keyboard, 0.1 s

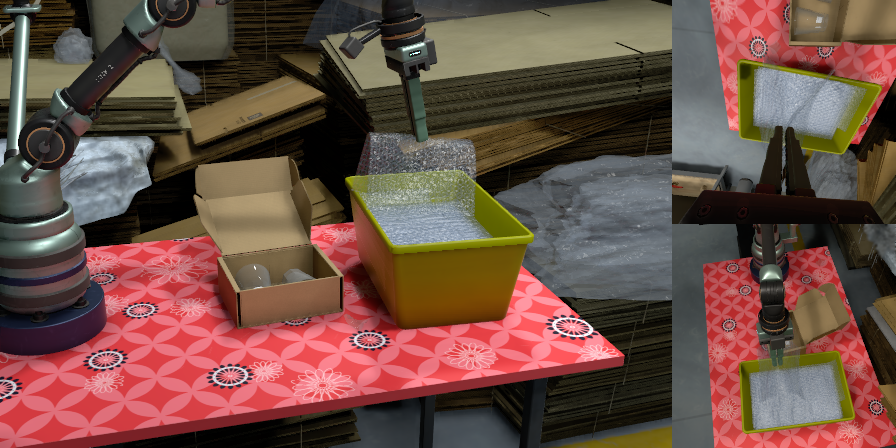R 126 322 1182, 21 98 3, -27 3 96, 4. Camera 605, 0 37 93, 100 0 0

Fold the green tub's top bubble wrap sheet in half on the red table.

> a13 r8 s17 k1 q2 l2 z2
